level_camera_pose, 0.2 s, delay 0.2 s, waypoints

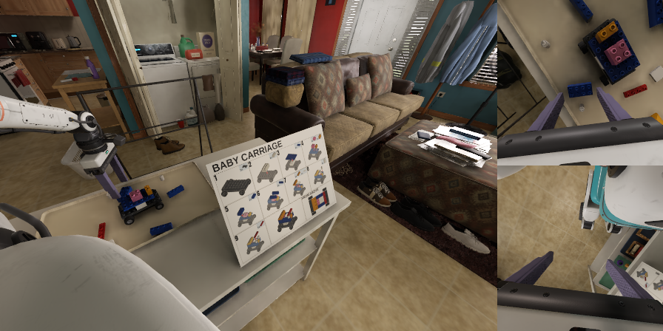R 250 244 -51, 0 100 0, -82 0 57, 128. L -482 475 479, 1 100 0, 23 0 -97, 79. Base. Head 35 38. Camera 529, 0 62 79, 100 0 0
R563561237500600500418500557128 L379619370501600500523500403079 B500500500 E500500

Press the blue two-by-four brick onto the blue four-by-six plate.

L380623370501600500523500403079 B499500500 E498501
